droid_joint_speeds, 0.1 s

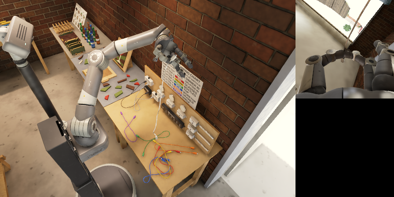R joints -49 55 -98 71 -68 108 -82, 500 -186 1748, -48 -88 3, 75 -43 -50, 0, tips 0 -13 159, 30 94 176, 0 5 160, -30 95 176. Torso joints 988. Base. Camera 19 -713 2280, 38 56 -74, 83 -56 0

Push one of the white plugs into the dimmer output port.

[0.06, 0.03, 0.03, -0.07, 0.01, 0.04, -0.04, 1.00, 0.000, 0.000, 0.000, 0.000, 0.000, 0.000, 0.000, 0.000, 0.000, 0.000, 0.000, 0.000, 0.000, 0.003, 0.000, 0.00]
